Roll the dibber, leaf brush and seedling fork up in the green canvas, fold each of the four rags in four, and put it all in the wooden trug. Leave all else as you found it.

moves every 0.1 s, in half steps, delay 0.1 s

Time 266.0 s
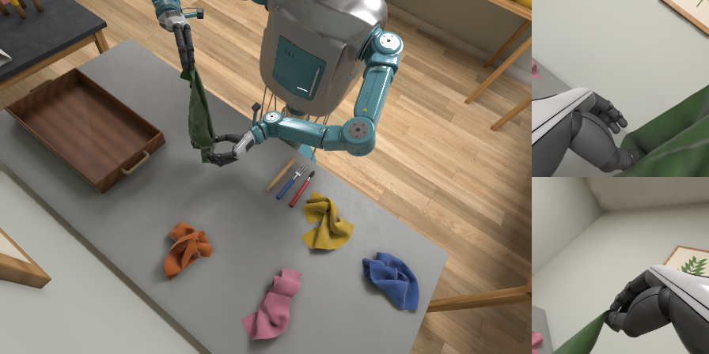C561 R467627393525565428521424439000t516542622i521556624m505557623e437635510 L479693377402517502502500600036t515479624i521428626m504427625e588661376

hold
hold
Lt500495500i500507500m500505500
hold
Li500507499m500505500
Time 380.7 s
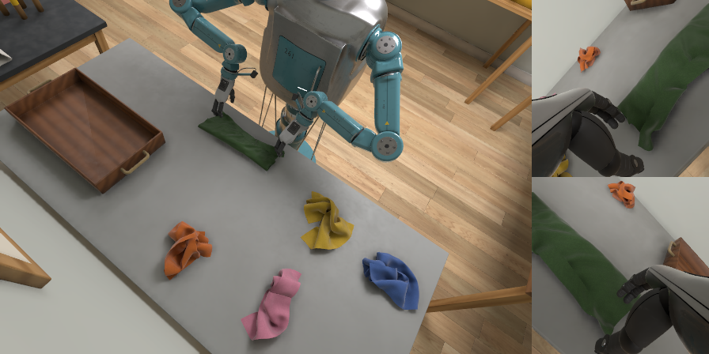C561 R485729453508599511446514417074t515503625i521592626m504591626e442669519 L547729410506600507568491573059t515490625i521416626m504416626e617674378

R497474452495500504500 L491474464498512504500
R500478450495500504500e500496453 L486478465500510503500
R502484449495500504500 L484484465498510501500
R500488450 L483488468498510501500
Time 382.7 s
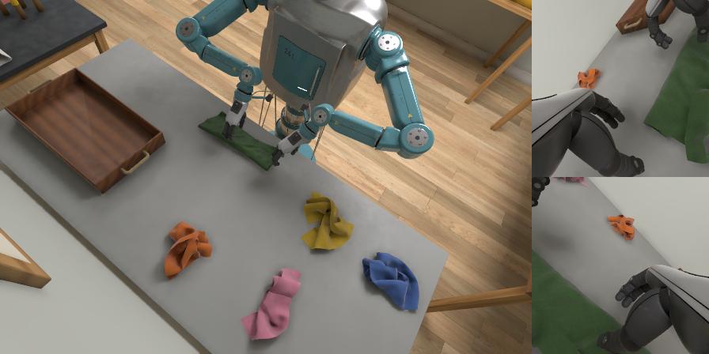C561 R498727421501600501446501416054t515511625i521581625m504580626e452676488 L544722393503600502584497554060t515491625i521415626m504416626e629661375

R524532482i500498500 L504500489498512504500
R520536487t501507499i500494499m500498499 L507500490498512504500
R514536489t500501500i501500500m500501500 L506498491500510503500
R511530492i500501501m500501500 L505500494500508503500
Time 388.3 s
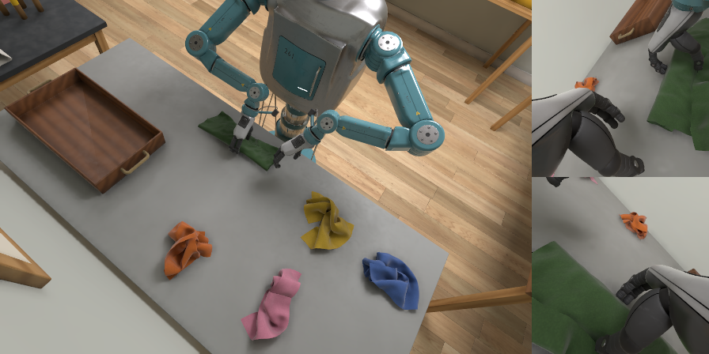C561 R504741417499600499446499416065t515506624i521586626m504586626e460684484 L546722390500600500590501543060t515491625i521415626m504416626e636658376

R502508499
R499506498498500501500
R499506498
Rt501502500
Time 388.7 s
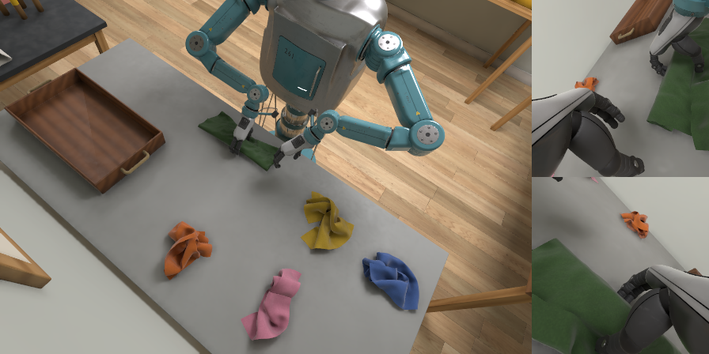C561 R504743417499600499446498416065t515506624i521586626m504586626e460684483 L546722390500600500590501543060t515491625i521415626m504416626e636658376

R500500500
hold
hold
Rt501502500
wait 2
Rt500504500i500498500m500497500
Rt500509500i500493500m500491500
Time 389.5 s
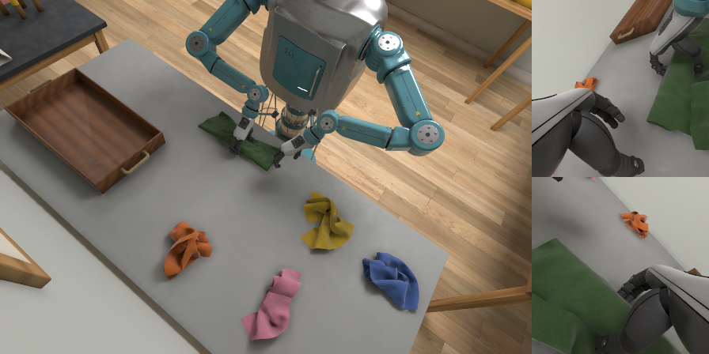C561 R504743417499600499446498416064t515507624i521586626m504586626e460684483 L546722390500600500590501543060t515491625i521415626m504416626e636658376

Rt500513500i500489500m500488500
Rt500503501i500489500m500488500
Rt500503500i500499500m500499499
Rt500511499i500497499m500498498
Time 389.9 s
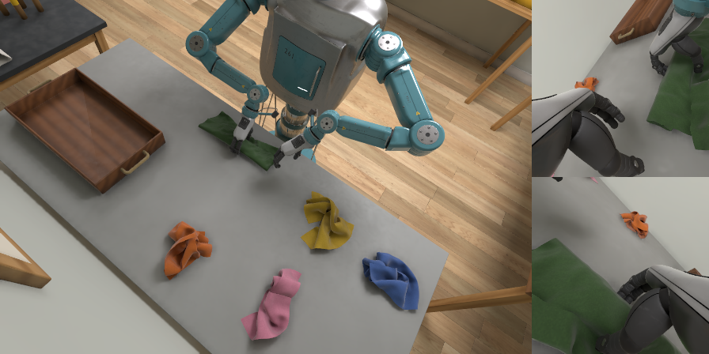C561 R504743417499600499446498416059t515507625i521581626m504580626e460684483 L546722390500600500590501543060t515491625i521415626m504416626e636658376

Rt501518499i499495499m500498498
Rt501518499i499492499m500495499
Ri499491499
Rt501516498i500491499m500494499
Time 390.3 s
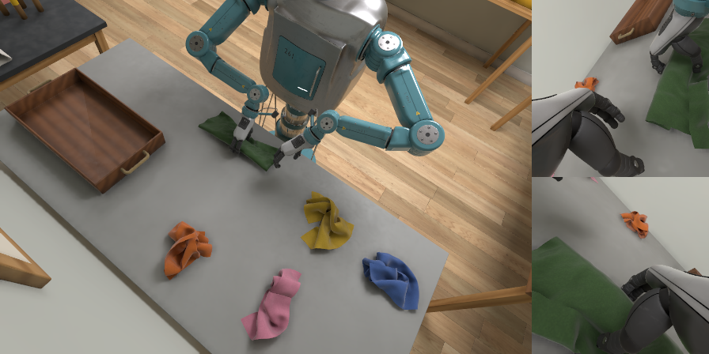C561 R504743417499600499446498416052t515512624i521579625m504579625e460684483 L546722390500600500590501543060t515491625i521415626m504416626e636658376

Rt500512498i500491499m500493500
Rt500510498i500492499m500493499
hold
Rt500511498i500491499m500495500
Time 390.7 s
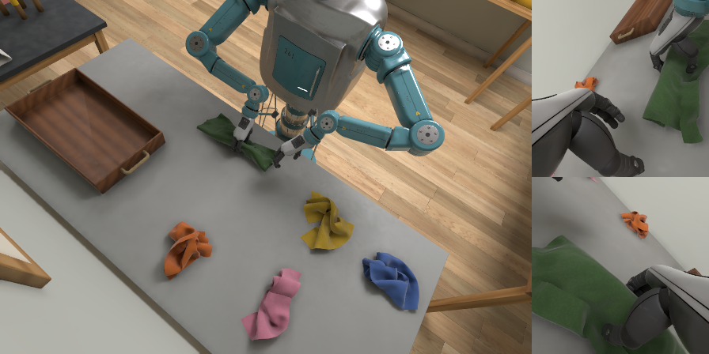C561 R504743417499600499446498416034t516524624i521573625m504571624e460684483 L546722390500600500590501543060t515491625i521415626m504416626e636658376

Rt500509498i500493499
Rt500507499i500494499m500496500
Rt500506499i500495499
Rt500504500i500496500m500497500
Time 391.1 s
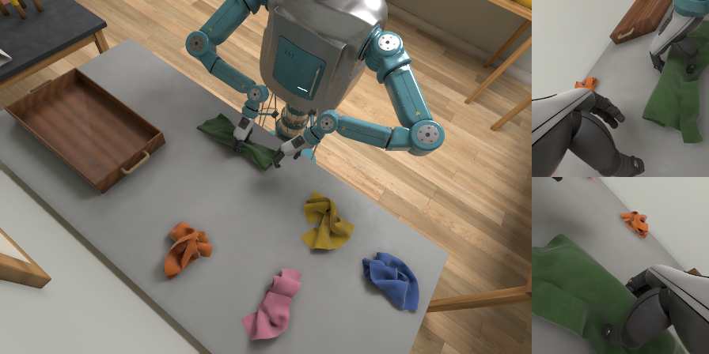C561 R504743417499600499446498416033t516523624i521572625m504570625e460684483 L546722390500600500590501543060t515491625i521415626m504416626e636658376

Rt500503500i500497500m500498500
Rt500502500
hold
Rt500502500i500498500
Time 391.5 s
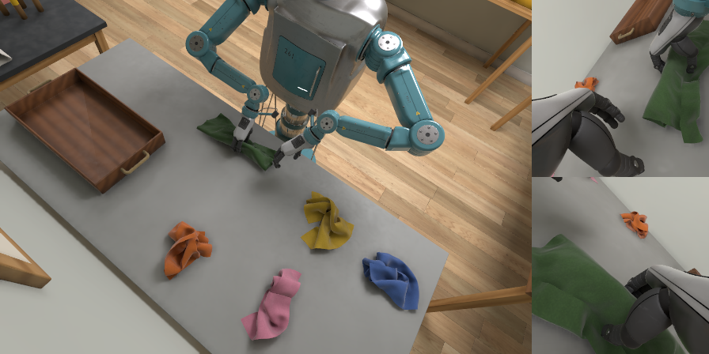C561 R504743417499600499446498416033t516523624i521571625m504570626e460684483 L546722390500600500590501543060t515491625i521415626m504416626e636658376

hold
Rt500501500
hold
hold
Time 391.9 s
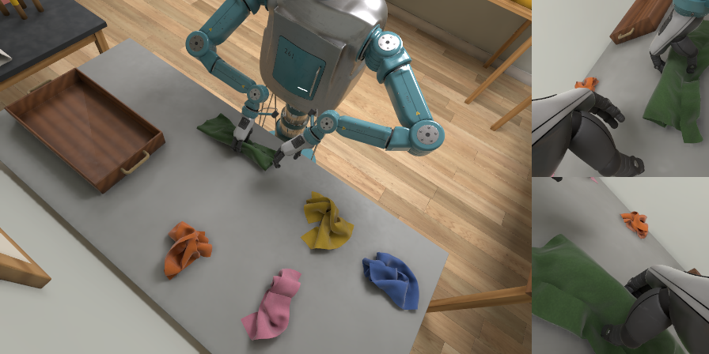C561 R504743417499600499446498416034t516522624i521571626m504570626e460684483 L546722390500600500590501543060t515491625i521415626m504416626e636658376

hold
R498496501
R498490501
R499484498498500501500
R500480497497500502500
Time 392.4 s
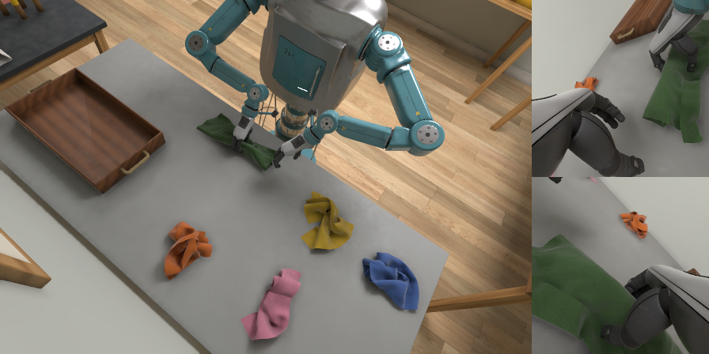C561 R504742417499600499446498416034t515522625i521571626m504570626e460684483 L546722390500600500590500543060t515491625i521415626m504416626e636658376

R500480497
R499478498498502501500
R499478498498502501500m500499500
R499476498497502502500
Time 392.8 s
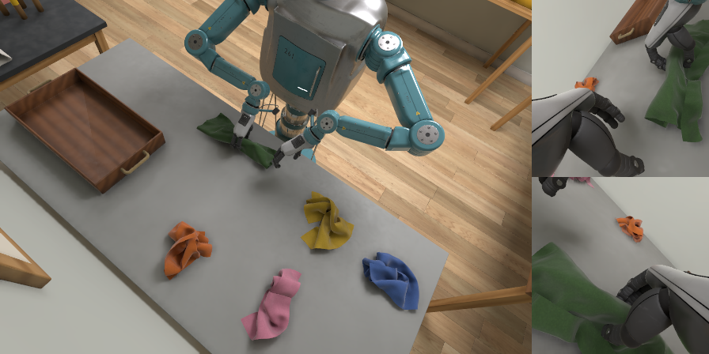C561 R504737416498600497446496416031t516523624i521570625m504569625e460683483 L546722390500600500590501543060t515491625i521415626m504416626e636658376

R498476497
R496474498m500499500
R496474498
R496476498498502501500t499498500i500503500m500504500
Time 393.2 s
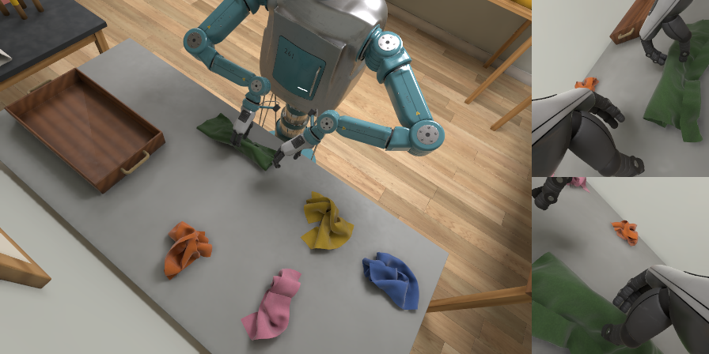C561 R503732416497600496445495417031t516523624i521570625m504568626e459682482 L546722390500600500590501543060t515491625i521415626m504416626e636658376

R495476496e494486492
R496484498
Rt500499500
R500500500
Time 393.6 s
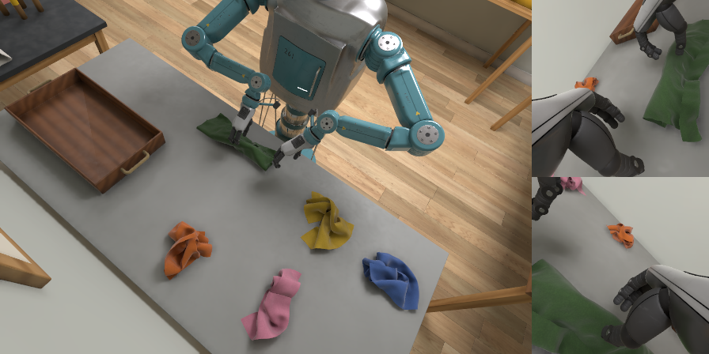C561 R502728415496600495444494417036t515522624i521572625m504572626e458679481 L546722390500600500590500543060t515491625i521415626m504416626e636658376

R500500500
hold
R500502500t500494500i500505500m500506500
R500504500502500499500t500493500i500506500m500507500
R499508498t500494500
R498508497502498499500
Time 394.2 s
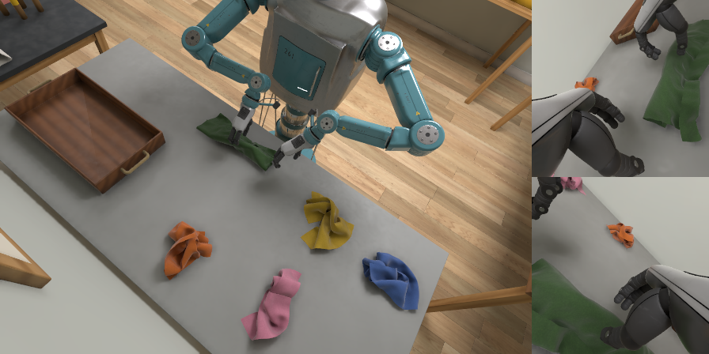C561 R502728415496600495444494417044t515518624i521576626m504576626e458679481 L546722390500600500590501543060t515491625i521415626m504416626e636658376

R499510498503498498500
R499510498
R499510498503500498500
R499510498503498498500
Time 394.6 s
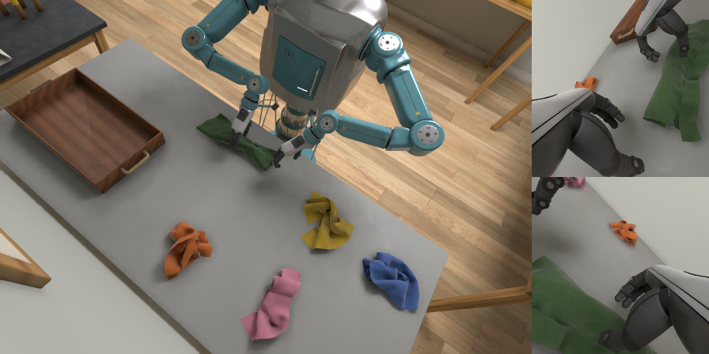C561 R502730415498600497445496417049t515515624i521578625m504579626e458680482 L546722390500600500590501543060t515491625i521415626m504416626e636658376

R499512498
R500512500
R500512500
R500510500
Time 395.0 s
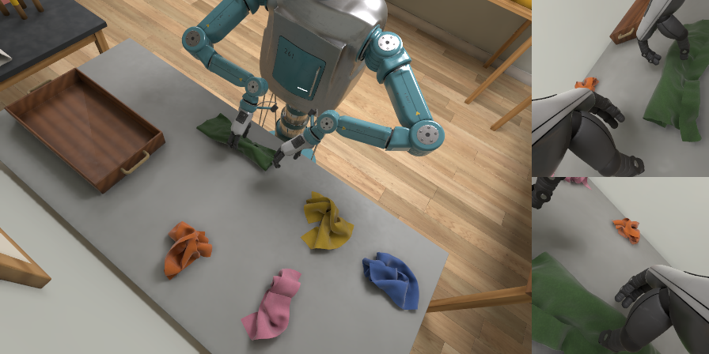C561 R502733415499600499446498416049t515515624i521578625m504579626e458680482 L546722390500600500590500543060t515491625i521415626m504416626e636658376

R500508500
R500508500
hold
hold
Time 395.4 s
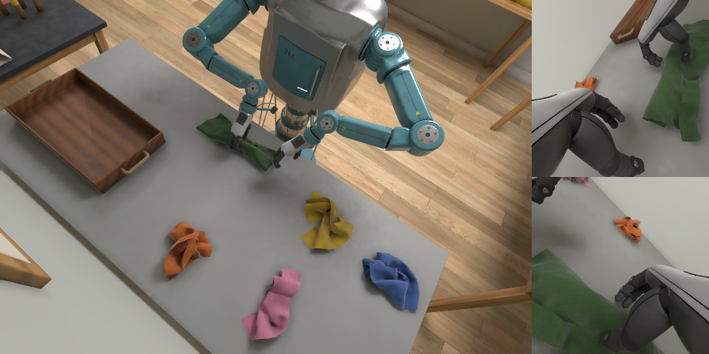C561 R502735415499600499446498416049t515515624i521578625m504579626e458681482 L546722390500600500590501543060t515491625i521415626m504416626e636658376

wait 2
R500502500
R500506500
R500508500
R502510499
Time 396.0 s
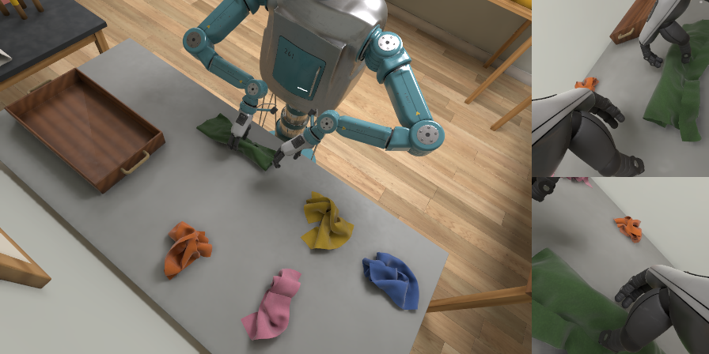C561 R502735415499600498446498416049t515515624i521578625m504579626e458682482 L546722390500600500590501543060t515491625i521415626m504416626e636658376

R502512499
R501512502
R500512503
R498512501
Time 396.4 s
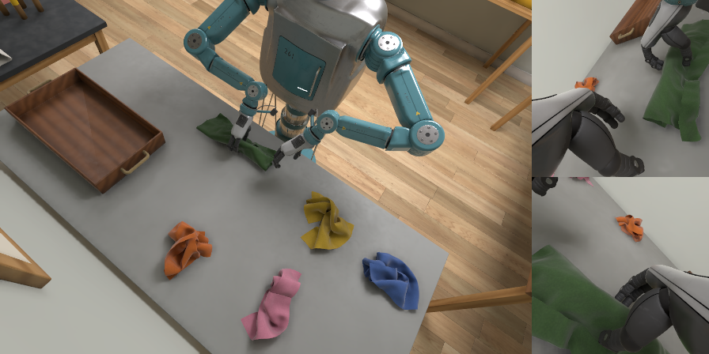C561 R502738415499600498446498416049t515515624i521578625m504579626e459683483 L546722390500600500590501543060t515491625i521415626m504416626e636658376

R500512500
R502512499
R500514500
R500514500
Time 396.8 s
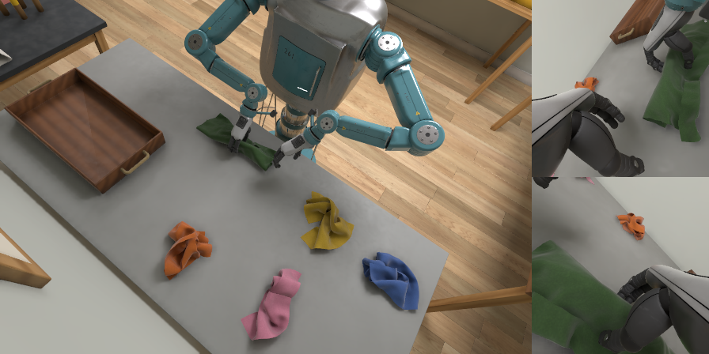C561 R502740415499600499446498416049t515514624i521578625m504579626e460684483 L546722390500600500590501543060t515491625i521415626m504416626e636658376

R500512500e500498497
R500510500
R499508498
hold
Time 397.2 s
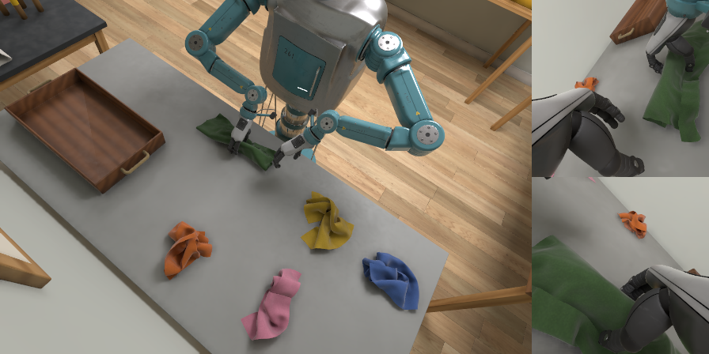C561 R502742415499600498446498416049t515514624i521578625m504579626e460684483 L546722390500600500590501543060t515491625i521415626m504416626e636658376

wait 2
Rt500501500
hold
R500502500500502500500t500504500i500497500m500497500
Rt500510500i500491500m500491500
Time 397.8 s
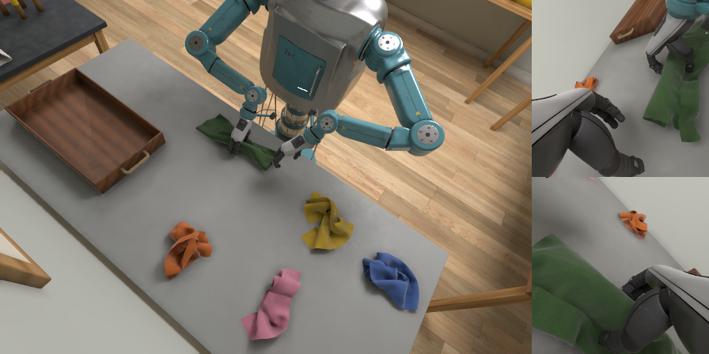C561 R502743415499600499446498416050t515514624i521578625m504579626e460684483 L546722390500600500590501543060t515491625i521415626m504416626e636658376

R498502501500500500500t500512500i500488500m500487500
Rt501512500i500488500m500487500
Rt501511500i500494500m500494500
Rt500500499m500494499
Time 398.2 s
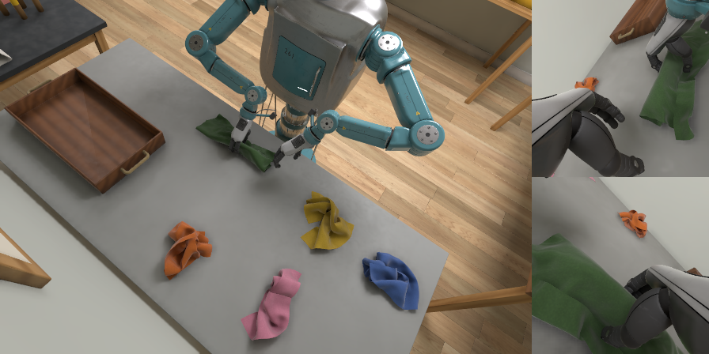C561 R502743415499600499445499416034t515521625i521570626m504569626e460684483 L546722390500600500590501543060t515491625i521415626m504416626e636658376

R500504500t501507498i500494498m501495498
Rt501512498i500490498m501493498
Rt501514498i500490498
Rm500494498
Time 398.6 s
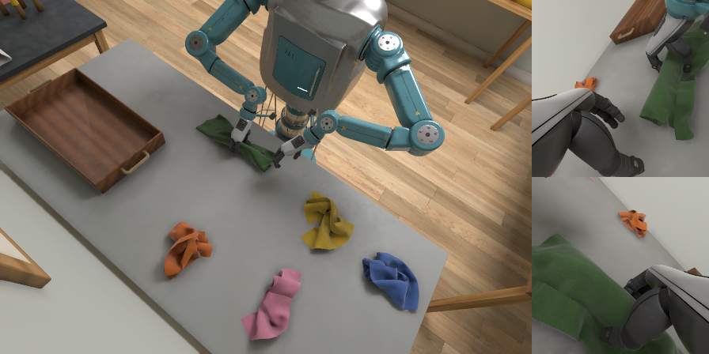C561 R502743415499600499445499416033t515519625i521568626m504567626e460684483 L546722390500600500590501543060t515491625i521415626m504416626e636658376

hold
hold
hold
hold
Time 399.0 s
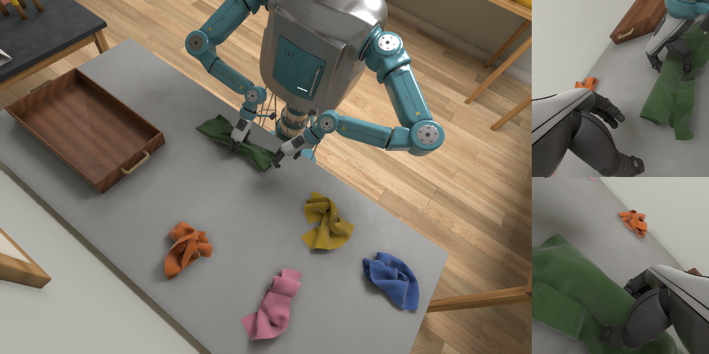C561 R502743415499600499445499416033t515519625i521567626m504566626e460684483 L546722390500600500590501543060t515491625i521415626m504416626e636658376

hold
hold
hold
hold
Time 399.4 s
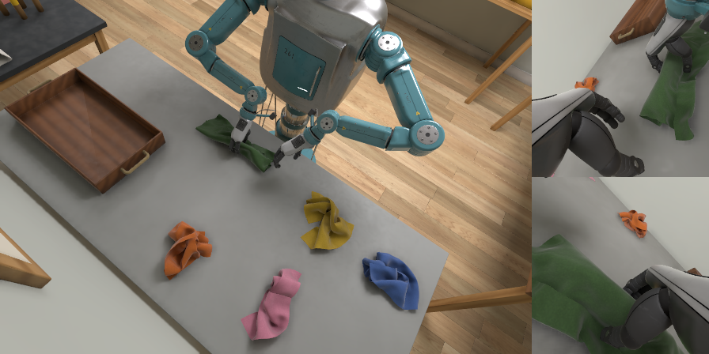C561 R502743415499600499445499416033t515519625i521567626m504566626e460684483 L546722390500600500590501543060t515491625i521415626m504416626e636658376

hold
hold
hold
hold
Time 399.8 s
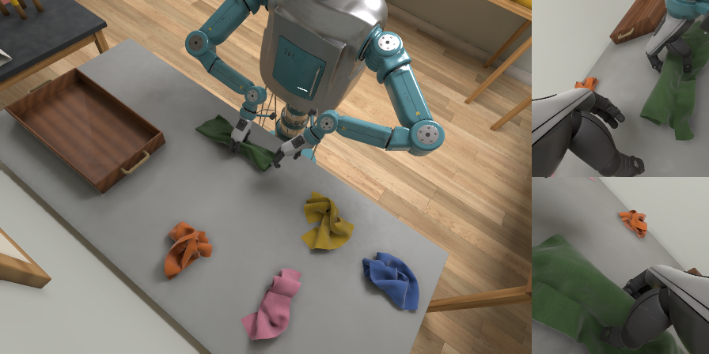C561 R502743415499600499445499416033t515519625i521567626m504566626e460684483 L546722390500600500590501543060t515491625i521415626m504416626e636658376

R500500500
R500496500
R500494500
R498492501
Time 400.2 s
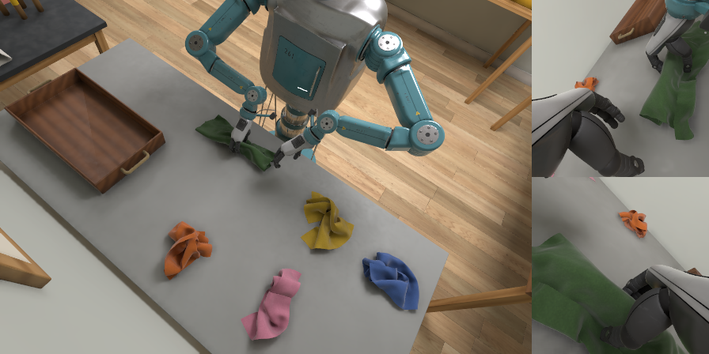C561 R502743415499600499445499416033t515519625i521567626m504566626e460684483 L546722390500600500590500543060t515491625i521415626m504416626e636658376

R498490501
R500490500
R502490499
R502492499
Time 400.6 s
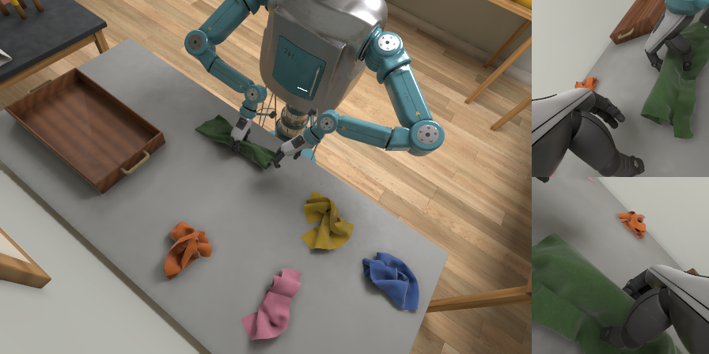C561 R502741415499600499445498416033t515519625i521566626m504566626e460683483 L546722390500600500590501543060t515491625i521415626m504416626e636658376

R500492500
hold
hold
hold
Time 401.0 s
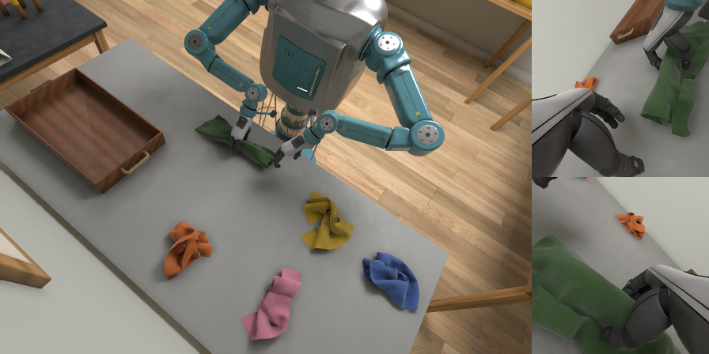C561 R502740415499600499445498416033t515519625i521566626m504566626e459683483 L546722390500600500590501543060t515491625i521415626m504416626e636658376

hold
hold
hold
R499494498
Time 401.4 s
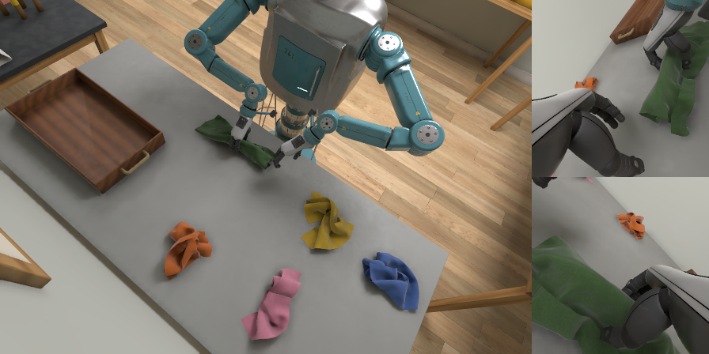C561 R502740415499600499445498416033t515519625i521566626m504566626e459683483 L546722390500600500590500543060t515491625i521415626m504416626e636658376

R499486498
R496480498
R496480498498502501500
R495478496
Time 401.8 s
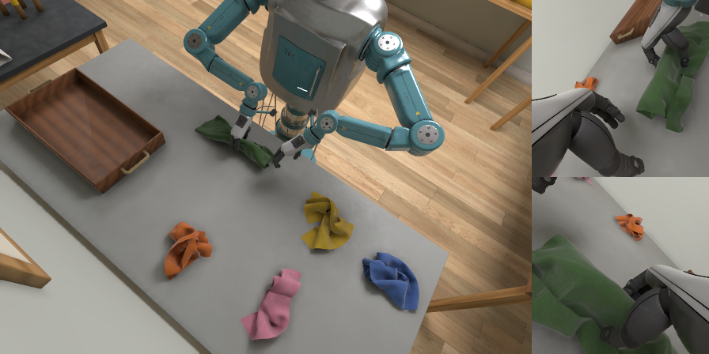C561 R501737414499600499445498416032t515519625i521566626m504566626e459682483 L546722390500600500590501543060t515491625i521415626m504416626e636658376

R495474496
R493472498
R493472498498502501500
R493472498e492484493
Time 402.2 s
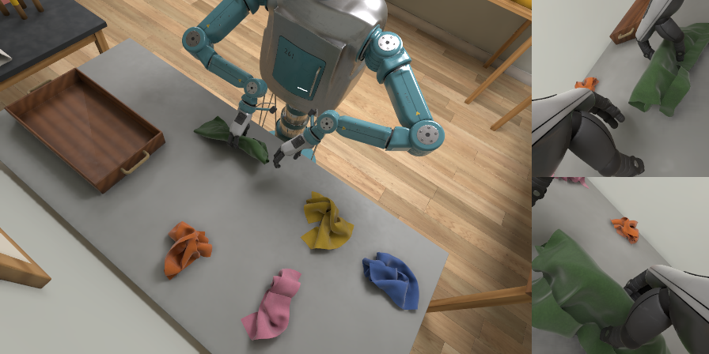C561 R500732414499600498445497417032t515519625i521566626m504566626e458680482 L546722390500600500590501543060t515491625i521415626m504416626e636658376

R494470495e492482493
R494470495e492484493
R493470498498502501500e494486495
R493472498
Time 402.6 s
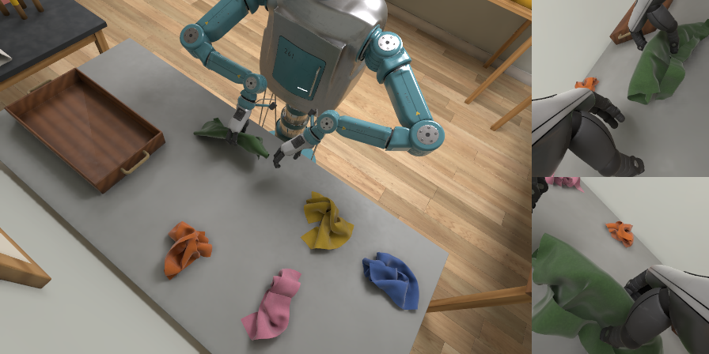C561 R499726413498600497444497417032t515519625i521566626m504566626e456677481 L546722390500600500590501543060t515491625i521415626m504416626e636658376

R495474496
R496476498
R496478498
R496480498498502501500
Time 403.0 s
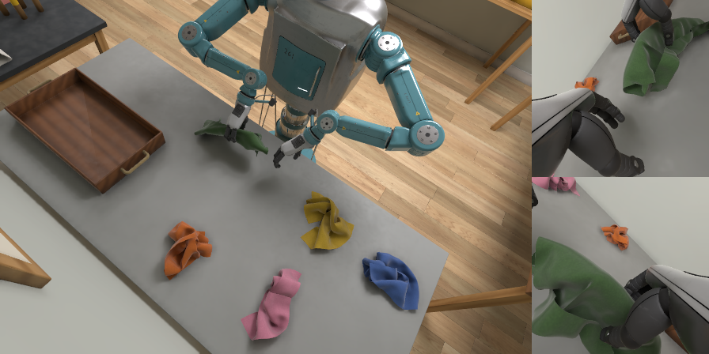C561 R498721412498600496443496418032t515519625i521566626m504566626e455675480 L546722390500600500590501543060t515491625i521415626m504416626e636658376

R496484498
R499490498
hold
hold
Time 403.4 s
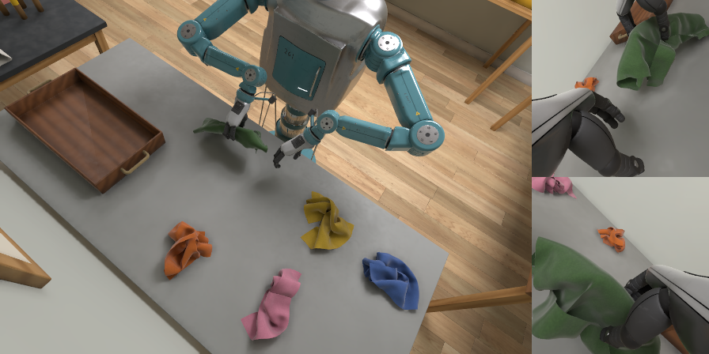C561 R497718412497600496442495418032t515519625i521566626m504566626e455674480 L546722390500600500590501543060t515491625i521415626m504416626e636658376

hold
hold
hold
hold
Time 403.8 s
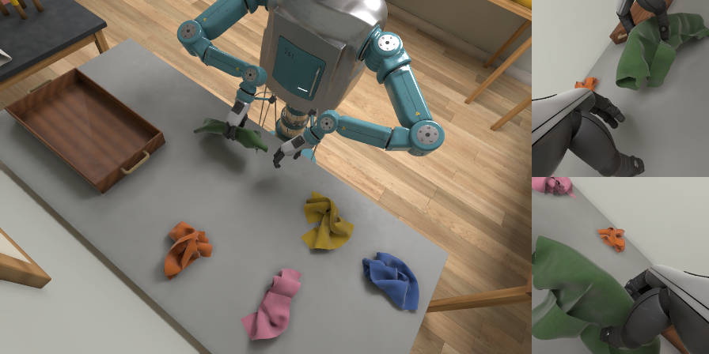C561 R497718412497600496442495418032t515519625i521566626m504566626e455674480 L546722390500600500590500543060t515491625i521415626m504416626e636658376

hold
hold
hold
hold
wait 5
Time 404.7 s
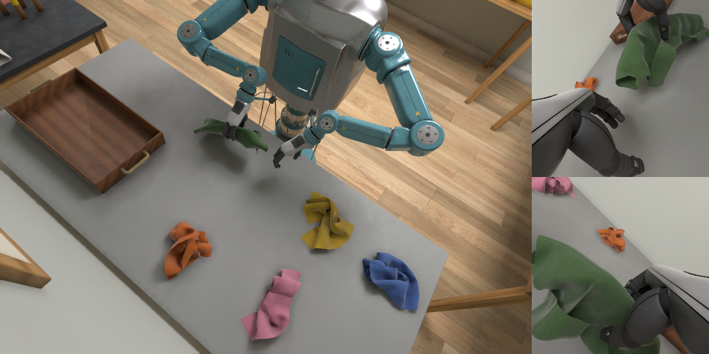C561 R497718412497600496442495418032t515519625i521566626m504566626e455674480 L546722390500600500590501543060t515491625i521415626m504416626e636658376

hold
hold
hold
hold
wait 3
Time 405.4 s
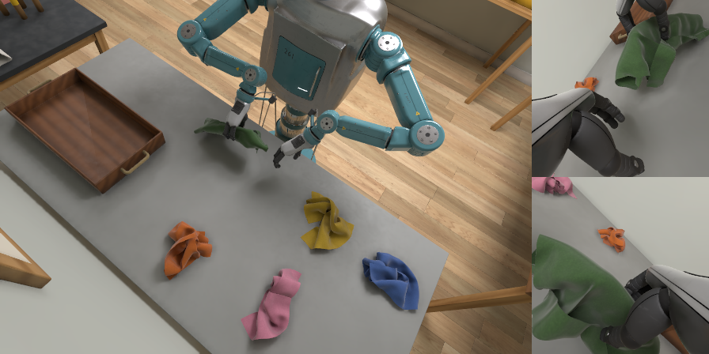C561 R497718412497600496442495418032t515519625i521566626m504566626e455674480 L546722390500600500590501543060t515491625i521415626m504416626e636658376

hold
hold
hold
hold
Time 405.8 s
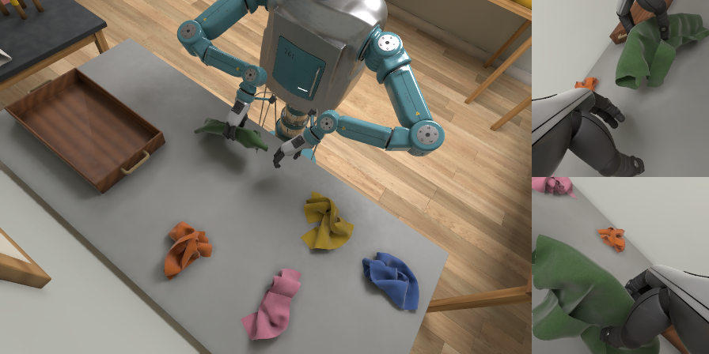C561 R497718412497600496442495418032t515519625i521566626m504566626e455674480 L546722390500600500590500543060t515491625i521415626m504416626e636658376

hold
hold
hold
hold
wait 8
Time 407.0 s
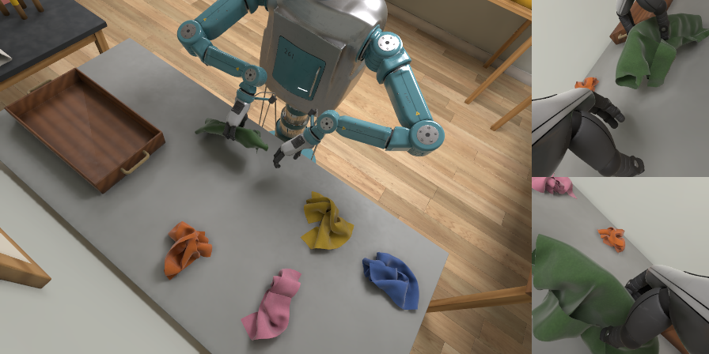C561 R497718412497600496442495418032t515519625i521566626m504566626e455674480 L546722390500600500590501543060t515491625i521415626m504416626e636658376

hold
B501499500
B504491500
B509477500
R494500502 B514463500
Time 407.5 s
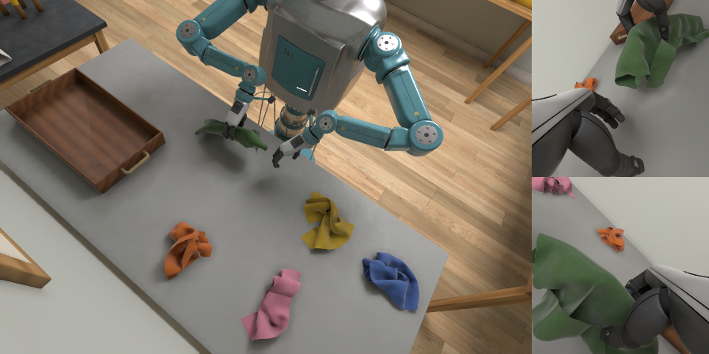C561 R495718412497600496442495418032t515519625i521566626m504566626e453674480 L544722390499600500590501543060t515491625i521415626m504416626e634658377

B518453501
B521449501
B520451501
B517457500
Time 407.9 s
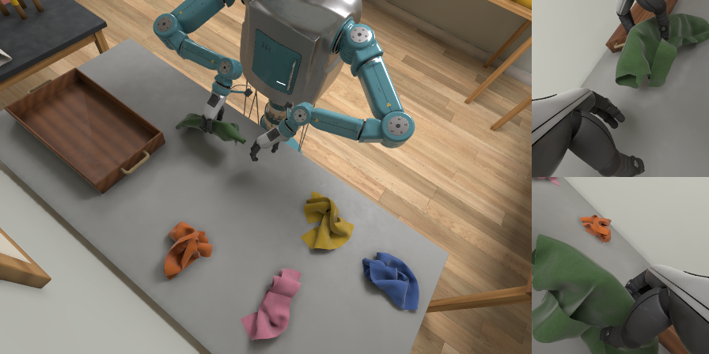C561 R473718418497600495443495418032t515519625i521566626m504566626e434674485 L522722396500600500590501544060t515491625i521415626m504416626e615658382

B513468500
B507483500
hold
hold
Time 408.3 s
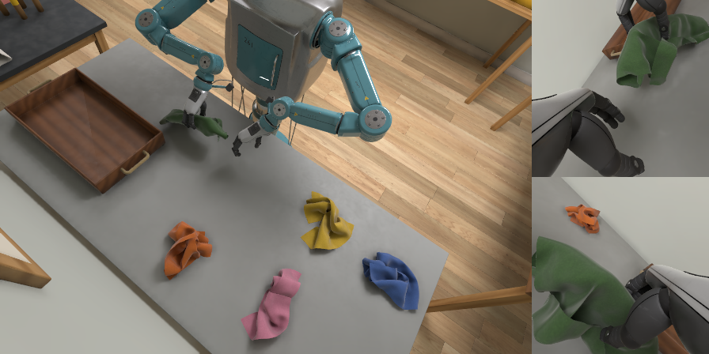C561 R460718421498600495443495418032t515519625i521566626m504566626e418674489 L509722399500600500590500544060t515491625i521415626m504416626e600658386

hold
hold
R497500500
hold
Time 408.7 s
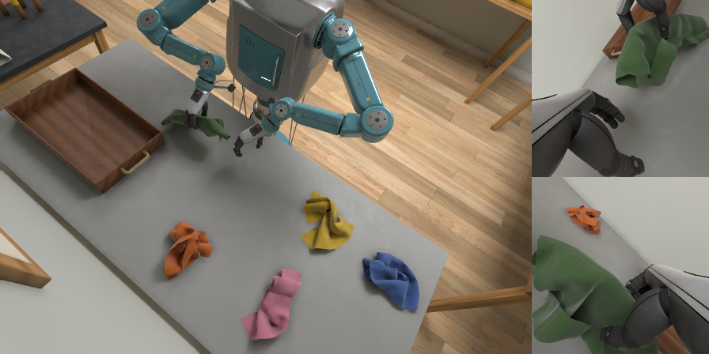C561 R461718421497600495443495418032t515519625i521566626m504566626e419674489 L510722399500600500590500544060t515491625i521415626m504416626e601658386

hold
hold
hold
hold
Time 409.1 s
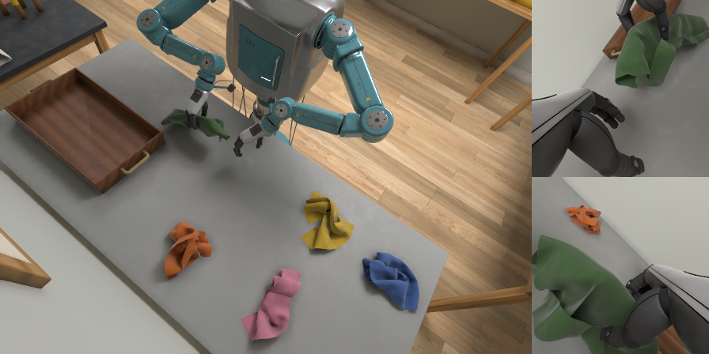C561 R461718421497600496443495418032t515519625i521566626m504566626e419674489 L510722399500600500590500544060t515491625i521415626m504416626e600658386

hold
hold
hold
Rt501515497
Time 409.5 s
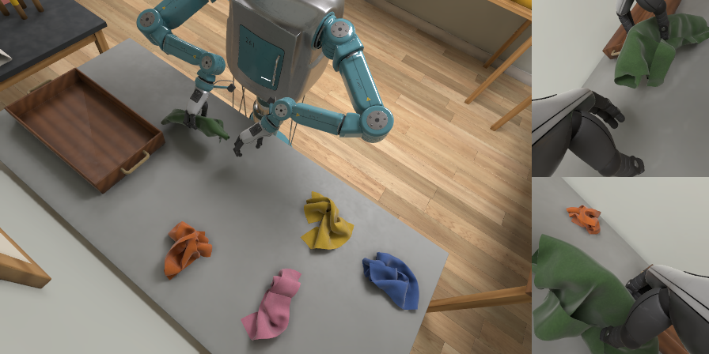C561 R461718421497600495443495418032t515519625i521566626m504566626e419674489 L510722399500600500590500544060t515491625i521415626m504416626e600658386

hold
hold
hold
hold
hold
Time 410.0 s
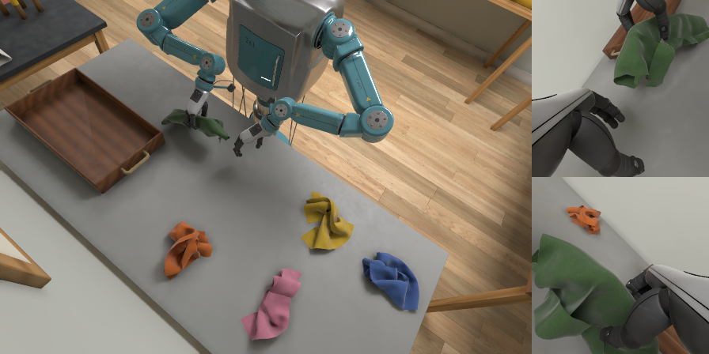C561 R461718421497600496443495418032t515519625i521566626m504566626e419674489 L510722399500600500590501544060t515491625i521415626m504416626e600658386

hold
hold
hold
hold
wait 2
